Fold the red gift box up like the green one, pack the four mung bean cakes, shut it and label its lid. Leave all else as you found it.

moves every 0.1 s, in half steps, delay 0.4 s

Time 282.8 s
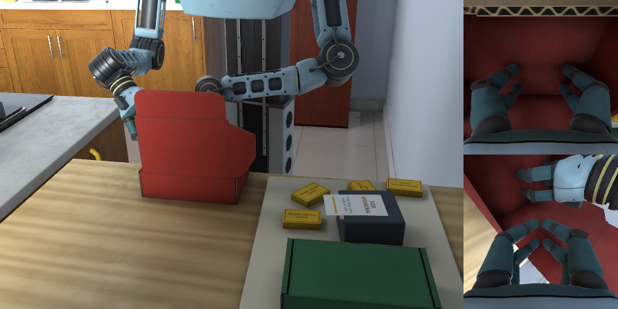C525 R453620520556565448569429485003t518490631i519509631m481511632r481490631e433597623 L480650521496598480598500479064t519540631i519460631m481461631r481540631e557585542

hold
hold
R500500514503498500500m500499500
R495500530507494499500r500501500 Lt501501501
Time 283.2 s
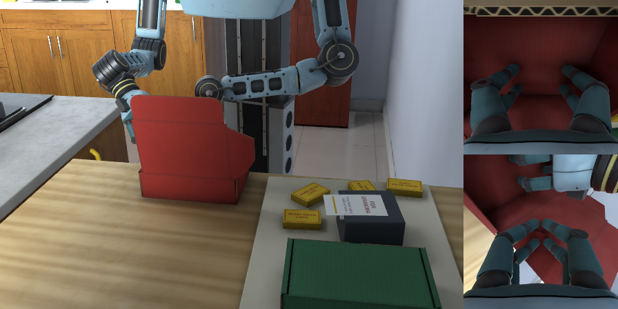C525 R453620515553564444569429486003t518490631i519509631m481513632r481490631e435596621 L480650521496598480598500479064t518540631i519460631m481461631r481540631e557585542

R491500539511490497500m500498500
R486500541513486496500m500498499
R482500539516484496500m500497499
R477500536518482496500
R472500532518480496500
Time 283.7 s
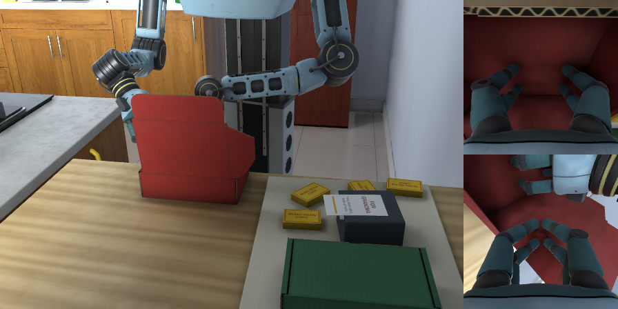C525 R453620518554564446569430485003t518490631i519509631m481512632r481490631e434596622 L480650521496598480598500479064t518540631i519460631m481461631r481540631e557586542

R468502530518480496500e472490480
R464502526518482496500
R461502523516484496500 L503516503t502501501
R459502517514486497500 L503502503
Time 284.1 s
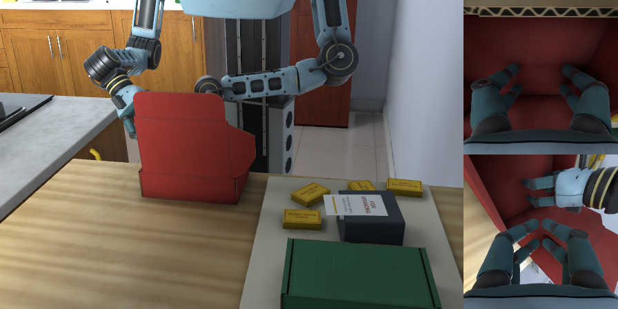C525 R450620525559568456569429485003t518490631i519509631m481510631r481491631e430596623 L480650521496598480598500479064t518540631i519460631m481461631r481540631e557586542

R454502516511486497500m500501500 L503486503
R453502515504484502500 L503476503
R457502513496480507500 L504468504t500500499i500501500
R469506511483466514500 L507446510t499499499i500503499
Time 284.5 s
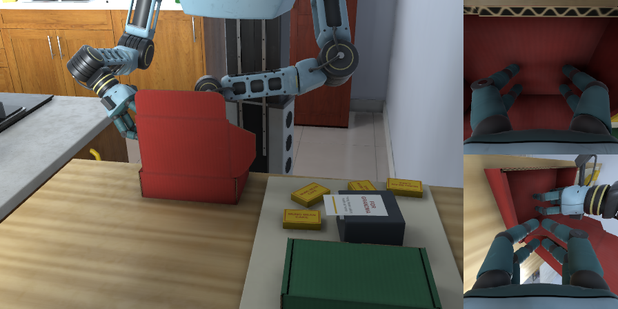C525 R444620530565570471569429485003t518490631i519509631m481509631r481491631e424594620 L480650521496598480598500479064t518540631i519460631m481461631r481540631e557586542

R483510505474452519500 L511422517i500504499
R493514501468442522500 L521412527501504499500t499500500
R497514500467438523500 L536420538503508497500t499500500
R497512500466438525500 L564444550504518496500e558478491
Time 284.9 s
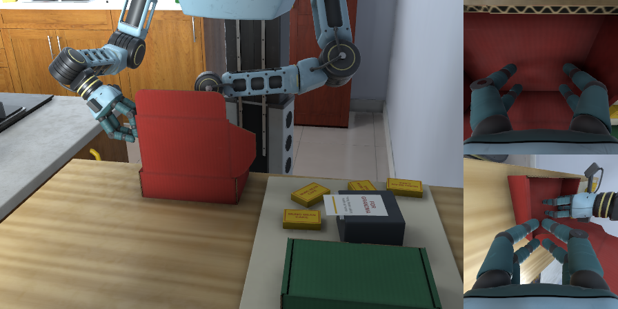C525 R436621532567571480571430490003t518490631i519509631m481510631r481491631e419592617 L480647521496598480598500479069t520541632i519456632m481461631r481540631e559585541

R496512501466438525500 L591466554507526496500
R497512503466438525500 L615482542509530495500
R497512503464438526500 L631490524510532493500
R499514501464438526500 L636494503511534492500
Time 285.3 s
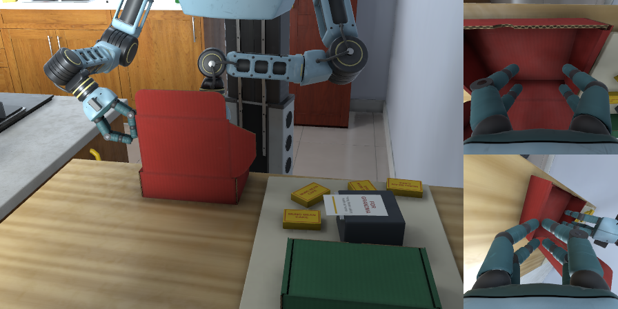C525 R433623533563576488576441526003t518490631i519509631m481510631r481491631e414588614 L484633525495598480597500477064t519540631i519460631m481461631r481540631e563583540

R497514500466438525500 L633496489511534492500
R496514501466438525500 L617496463510534493500
R494512503467440523500 L602496436510534493500
R496510504471446522500 L584496409510534493500
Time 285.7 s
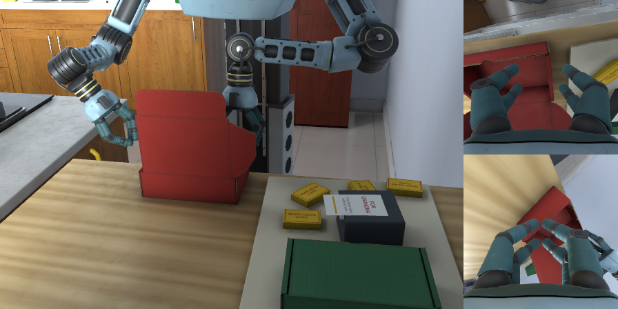C525 R432626533554584494566462565003t518490631i519509631m481510631r481491631e411586612 L502628532494599485592499461064t518540631i519460631m481460631r481540631e581575540

R497510503476456518500 L572498390510532493500
R499506501486472511500 L563502384509530495500
R499504501493488504500 L556510391506528494500
R500500503 L540536420504522496500
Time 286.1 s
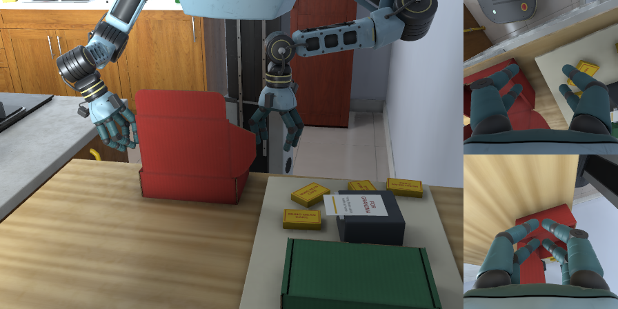C525 R431629533543590494539487591003t518490631i519509631m481510631r481491631e408585613 L523628527496600493582499442064t518540631i519460631m481460631r481540631e599556541

L522560457502514496500
L509552486
L503528500
hold
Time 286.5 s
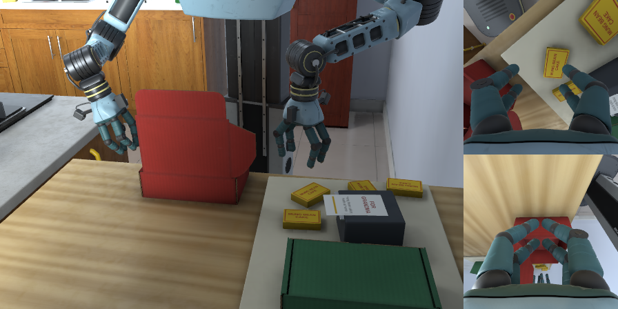C525 R431630533537593492521500598003t518490631i519509631m481510631r481491631e406584614 L534628509498600499571500429064t518540631i519460631m481460631r481540631e601550540

hold
hold
hold
hold
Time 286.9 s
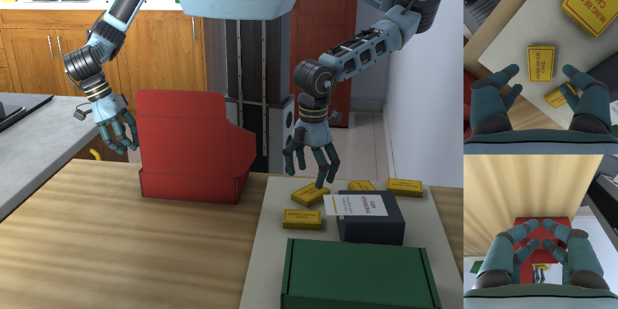C525 R431630533537593492521500598003t518490631i519509631m481510631r481491631e406584614 L539637501500600501565501424064t518540631i519460631m481460631r481540631e599554539

hold
R498498504
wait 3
R500500503 L501518504
L504536507
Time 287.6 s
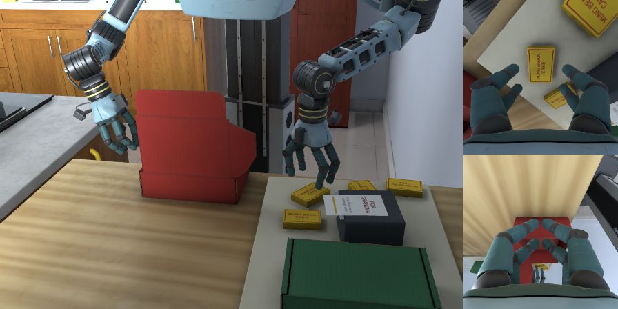C525 R431630533537593492521500598003t518490631i519509631m481510631r481491631e406584614 L539637501500600500565500424064t518540631i519460631m481460631r481540631e599554539

L504548507499500501500
L503548506
L501540501
L501530501
L500518503
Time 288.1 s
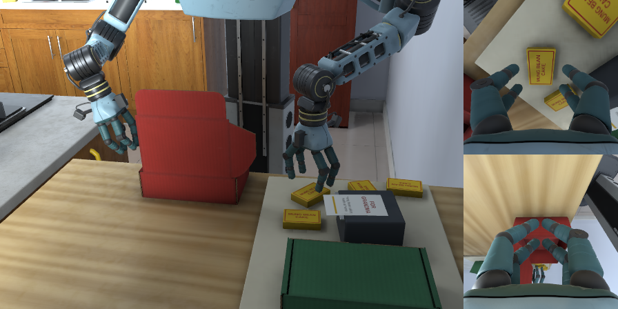C525 R431630533537593492521500598003t518490631i519509631m481510631r481491631e406584614 L539639501500600500565500424064t518540631i519460631m481460631r481540631e598555539

hold
hold
hold
hold
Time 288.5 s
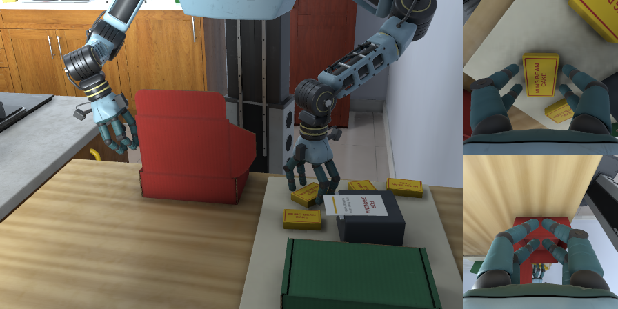C525 R431630533537593492521500598003t518490631i519509631m481510631r481491631e406584614 L539647501500600500565500424064t518540631i519460631m481460631r481540631e597559540

hold
hold
L499496501
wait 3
Lt500495500i500505500m500505500r500496500
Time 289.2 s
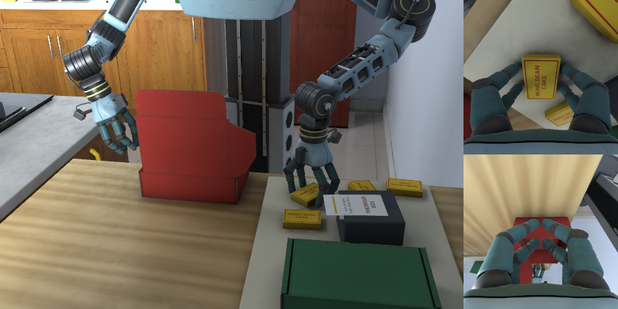C525 R431630533537593492521500598003t518490631i519509631m481510631r481491631e406584614 L539649502500600500565500424064t518540631i519460631m481460631r481540631e597559540

hold
L500500503t500495500i500505500r500496500
Lt500495500i500505500m500505500r500495500
Lt500495500i500505500m500505500r500495500
Lt500495500i500505500m500505500r500495500
Lt500499500i500505500m500505500r500495500
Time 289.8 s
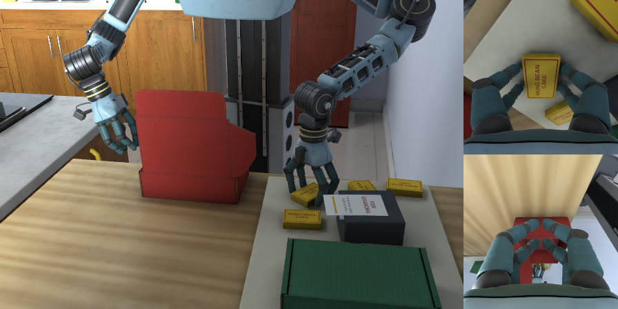C525 R431630533537593492521500598003t518490631i519509631m481510631r481491631e406584614 L539648502500600500565500424058t518537631i519463631m481463631r481538631e597559540

Lt500499500i500501500m500501500r500498500
Lt500495499i500507499m500508499r500492499
Lt500490498i500513498m500514497r500486497
Lt500487497i500518496m500518495r500482495
Lm500518496r500483496
Lt500489498
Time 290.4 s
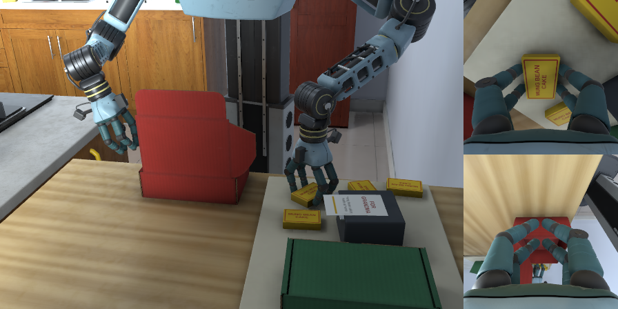C525 R431630533537593492521500598003t518490631i519509631m481510631r481491631e406584614 L539648502500600500565500424049t518533631i519467631m481468632r481533632e597559540

Lt500490498
hold
hold
L500478503
L500456503
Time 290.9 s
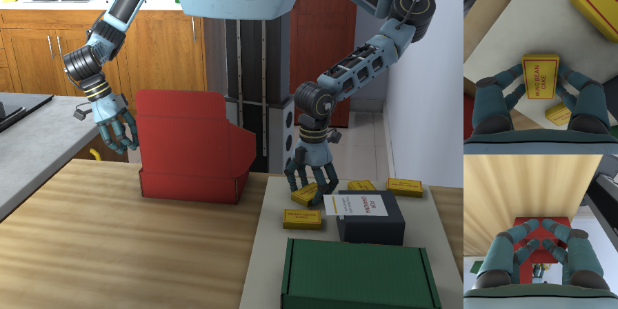C525 R431630533537593492521500598003t518490631i519509631m481510631r481491631e406584614 L539648502500600500565500424045t518530631i519469631m481469631r481531631e597559540

L500420503
L497398508
L482402531501494501500
L468426559503488500500
L451458591501480499500
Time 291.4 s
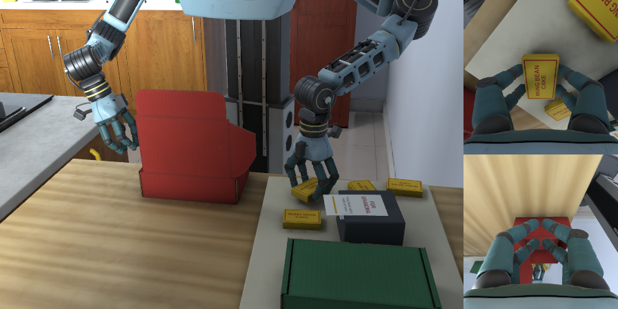C525 R431630533537593492521500598003t518490631i519509631m481510631r481491631e406584614 L539644502500600499565500424045t518530631i519469631m481469631r481531631e598557540

L438482612501474499500
L428494619500472500500
L420498610501472501500
L405500586501472501500
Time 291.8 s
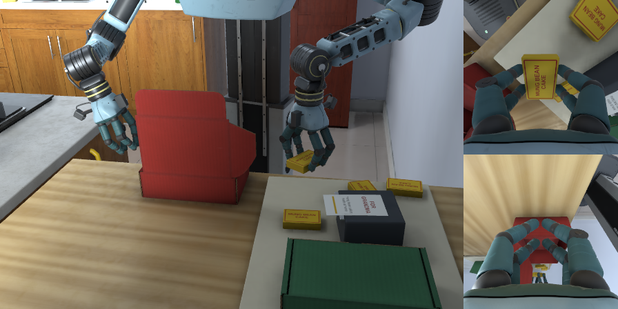C525 R431630533537593492521500598003t518490631i519509631m481510631r481491631e406584614 L536628508500600500568500427045t518530631i519469631m481469631r481531631e601550540

L388502557501470501500
L371504530501470501500e383594479
Re507504499 L361506514501472501500
L357504504500472500500
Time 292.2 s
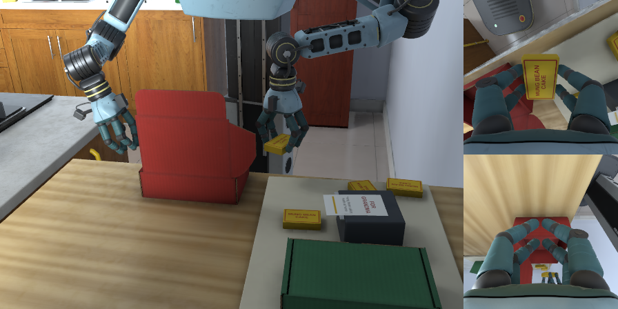C525 R431630533537593492521500598003t518490631i519509631m481510631r481491631e406584614 L523627527500600499580500439045t518530631i519469631m481469631r481531631e598557540

L357504501500472500500
L357502495499470501500
L362502494499472501500
L376502492500474503500
